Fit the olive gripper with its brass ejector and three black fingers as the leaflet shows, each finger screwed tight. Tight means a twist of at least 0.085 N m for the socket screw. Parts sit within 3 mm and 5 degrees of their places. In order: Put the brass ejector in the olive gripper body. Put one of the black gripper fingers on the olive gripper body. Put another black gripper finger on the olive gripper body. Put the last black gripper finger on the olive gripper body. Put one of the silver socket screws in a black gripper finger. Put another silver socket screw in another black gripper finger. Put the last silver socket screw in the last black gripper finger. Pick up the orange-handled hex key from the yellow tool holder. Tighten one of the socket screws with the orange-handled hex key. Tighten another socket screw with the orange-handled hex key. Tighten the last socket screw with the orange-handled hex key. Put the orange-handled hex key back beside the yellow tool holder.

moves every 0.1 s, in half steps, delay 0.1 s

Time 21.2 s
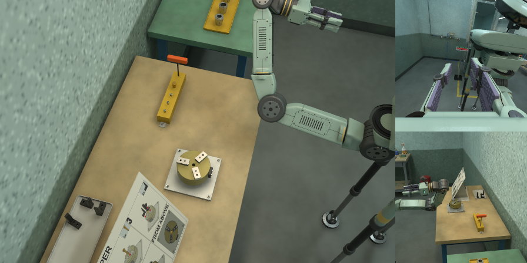C558 R614736508595507470471489405040e569794463

R490478510502516464500
R486480510502516464500
R486484510502516466500
R482486510502518464500
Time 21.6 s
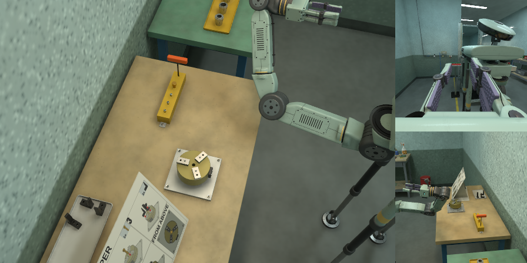C558 R612731510590483459458499409040e572801469

R480486510502518464500
R478490510502518466500
R476492508504520466500
R472494510504520466500
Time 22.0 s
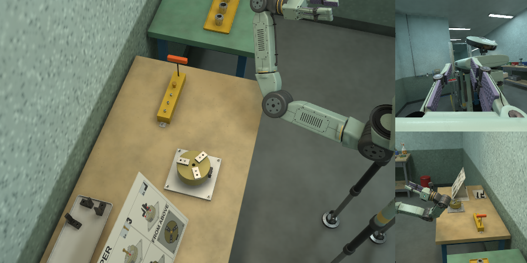C558 R608728512576463447448513416040e578809477

R470496510502520466500
R466498510502520466500
R464502510504520466500
R464504510504520466500
